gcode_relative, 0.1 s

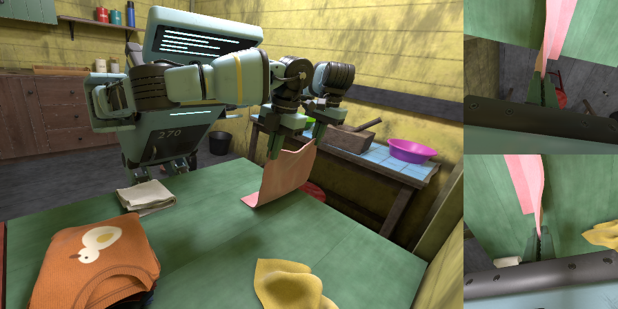R 560 22 972, -5 1 -100, 100 0 -5, 3. L 559 247 974, -4 0 -100, -100 0 4, 3. Base. Camera 888 -439 1203, -66 63 -41, 65 75 12

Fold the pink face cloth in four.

T1 G91 G1 X4.8 Y0.1 Z-4.7 A0.1 B0.2 C0.0 S4.8
T2 G91 G1 X5.4 Y0.1 Z-4.3 A0.0 B0.0 C0.0 S0.0
